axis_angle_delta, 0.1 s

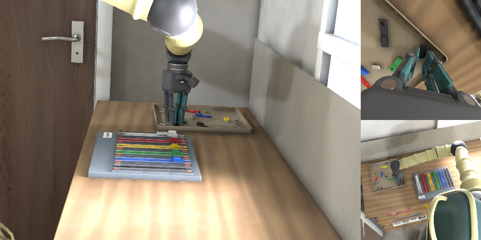R 708 -218 36, 0 0 -100, -99 13 0, 18. Base. Camera -390 -1676 509, 59 77 -26, 80 -59 6

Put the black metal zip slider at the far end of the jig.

position: 0.1 0.0 -0.5; rotation: -0.29 -0.83 -0.47 0.1
base: 0.0 0.0 0.0
